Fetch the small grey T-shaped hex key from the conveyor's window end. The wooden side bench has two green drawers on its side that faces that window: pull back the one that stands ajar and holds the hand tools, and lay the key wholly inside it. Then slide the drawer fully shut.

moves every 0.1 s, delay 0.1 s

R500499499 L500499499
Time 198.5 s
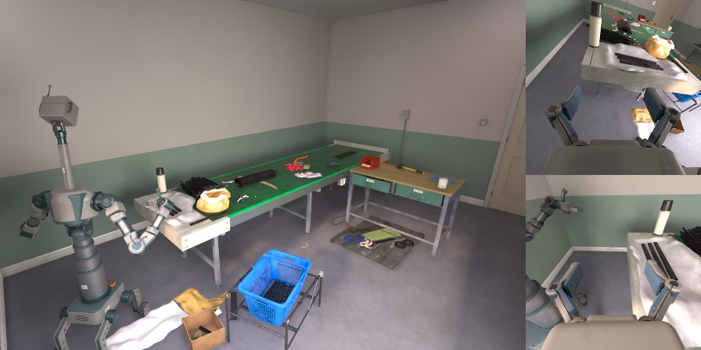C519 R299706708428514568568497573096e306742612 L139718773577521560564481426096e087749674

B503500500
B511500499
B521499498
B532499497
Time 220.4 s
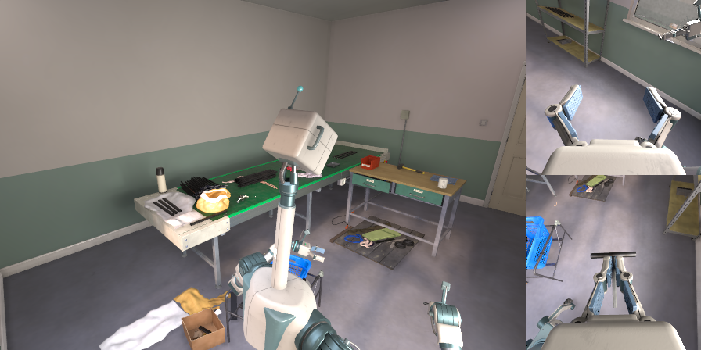C519 R672712463539558572588500452005e625722362 L581717557594521474478481404096e472749541

B533500504
B536500504
B539500505
B542500505
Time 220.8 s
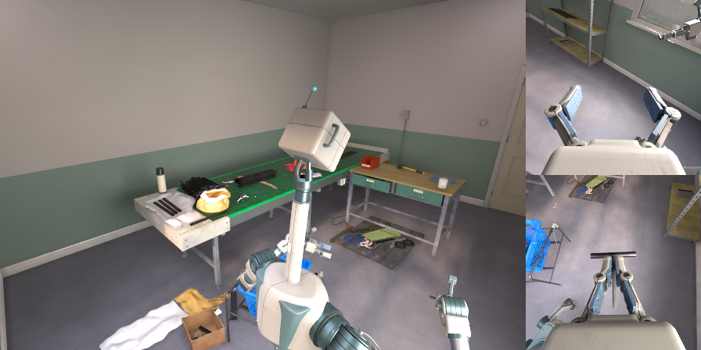C519 R684712473538558572588500453005e639722372 L593717565594521475479481404096e484749549

B545501505
B548501506
B551500506
B553500506
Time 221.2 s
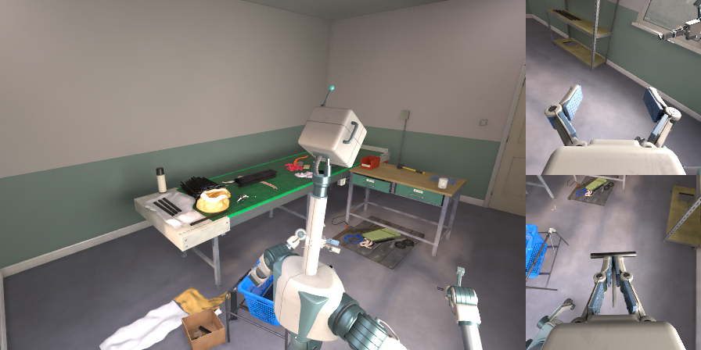C519 R698712484537558573589500454005e653722382 L605717575595521476480481404096e495749556

B556500507
B558501507
B560501507
B562501507
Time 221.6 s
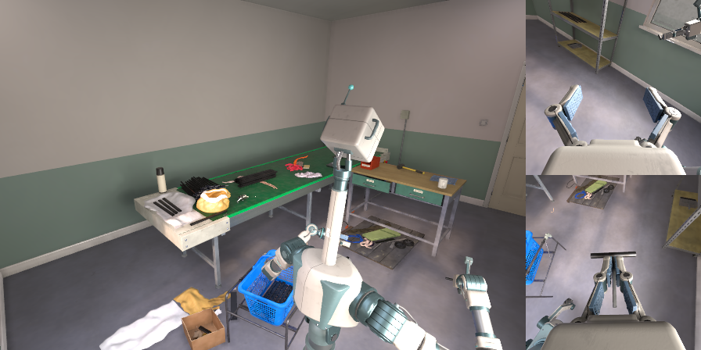C519 R720712503536558573590500456005e680722401 L626717592595521478482481403096e518749572

B564500508
B566500508
B568501508
B569501508
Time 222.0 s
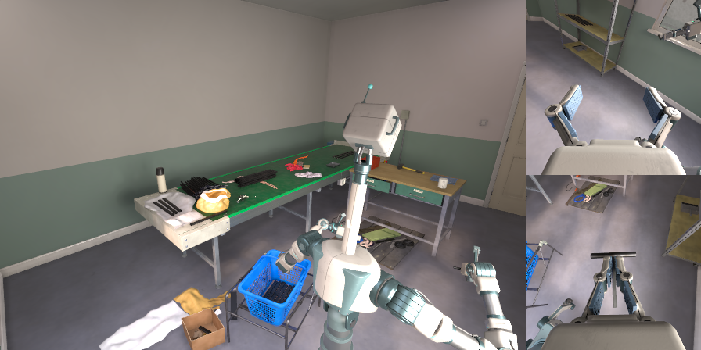C519 R742712523534558574591500458005e705722420 L646717610596521481485481403096e539749587

B571501509
B572500509
B573500509
B574501509
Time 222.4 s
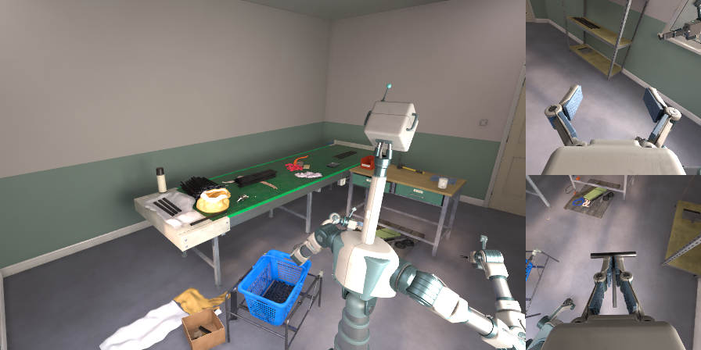C519 R766712545532558575592500461005e732722442 L667717630596521483487481403096e562749604

B574501509
B576501509
B575501509
B576501509
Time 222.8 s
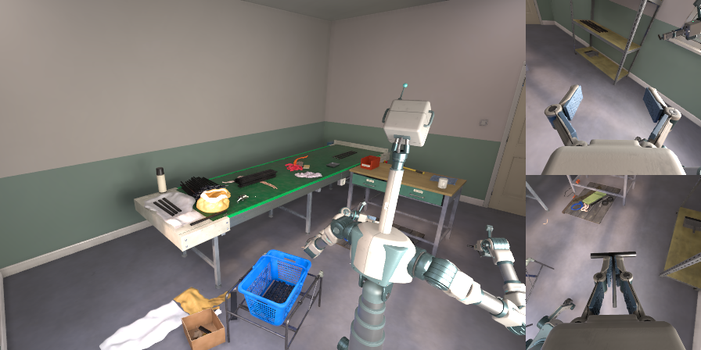C519 R791712570530558576593500463005e760722466 L690718651597521486490481402096e585749623

B576500509
B576500509
B577501509
B576501509
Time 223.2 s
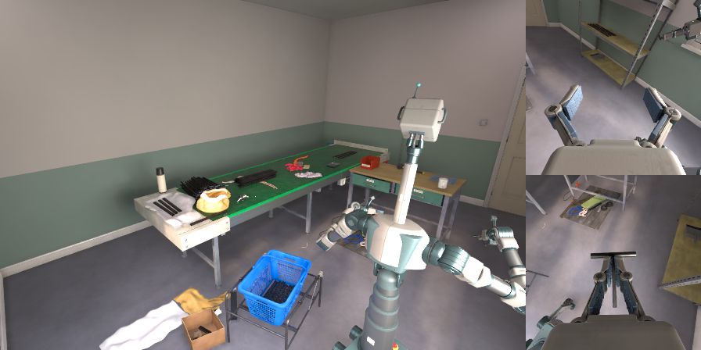C519 R815712595528558577594500466005e787722490 L712717674597521488493481402096e608749643

B575501509
B574501509
B574501509
B574500509
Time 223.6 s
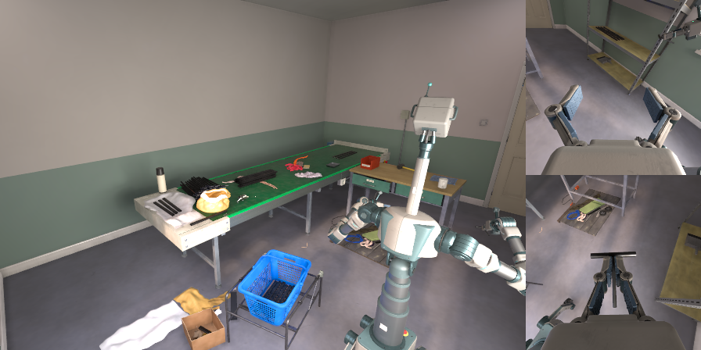C519 R839712621526558578595500469005e813722515 L733717696597521491495481402096e630749663

B571500508
B570500508
B569501508
B568501508
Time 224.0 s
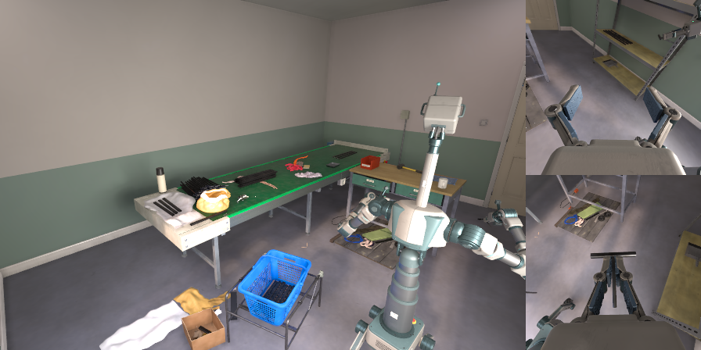C519 R860712646524558578596500471005e837722539 L753717718597521494498481402096e650749682

B566501508
B563501508
B561500507
B560500507
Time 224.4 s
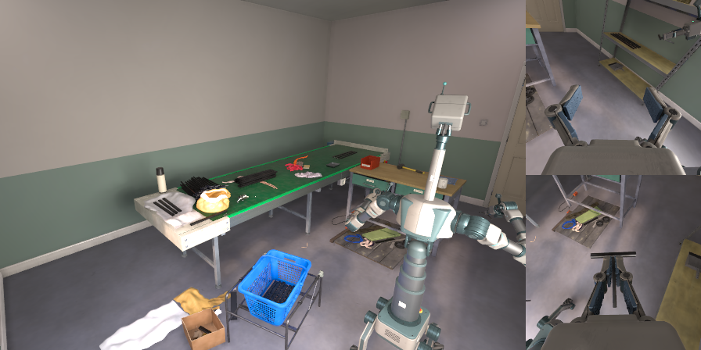C519 R879712669522558579596500473005e858722561 L770718740598521496500481402096e668749700

B558500507
B555501507
B552501506
B549500506
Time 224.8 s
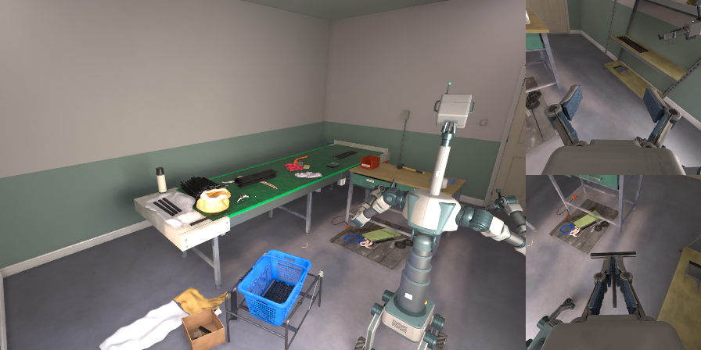C519 R896712690520558579597500475005e876722581 L785718758598521498502481402096e683749716

B547500506
B545500505
B541500505
B538500505
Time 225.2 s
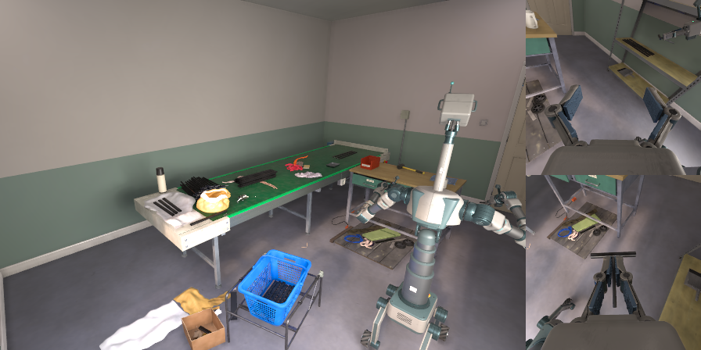C519 R908712707519558579597500477005e890722598 L797718773598521499504481402096e695749729

B535501504
B533501503
B529500503
B526500503
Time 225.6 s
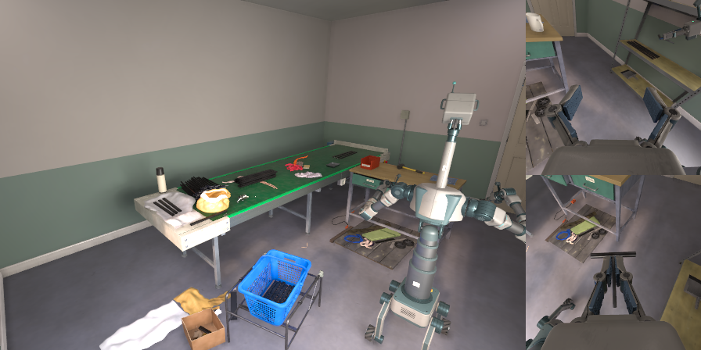C519 R918712720518558580598500478005e901722610 L805718784598521501505481402096e704749739

B522500503
B519500503
B515500502
B512500501
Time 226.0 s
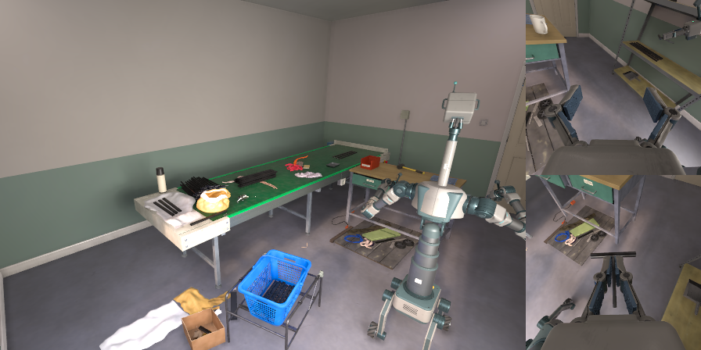C519 R923712728517558580598500479005e907722617 L810718792598521502506481402096e709749744

B509500501
B505500501
hold
hold
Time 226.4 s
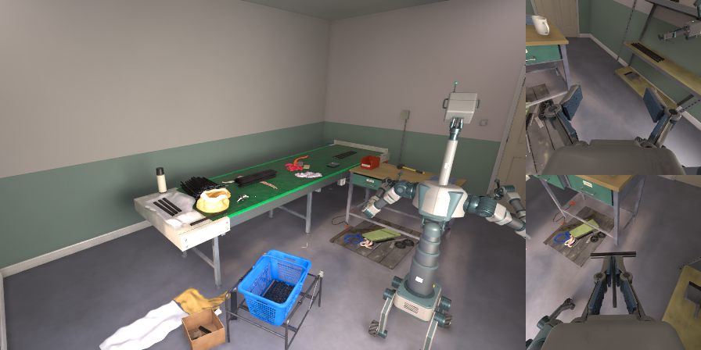C519 R925712731517558580598500479005e908722619 L812718794598521502506481402096e710749746

hold
hold
hold
B501502500
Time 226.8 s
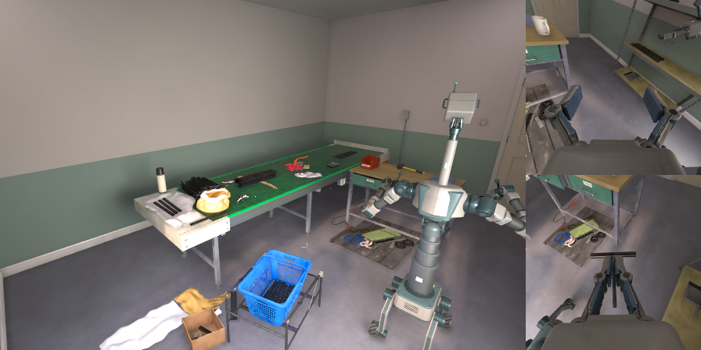C519 R925712730517558580598500479005e908722619 L812718794598521502506481402096e710749746

B503506500
B505511500
B508517501
B510523501
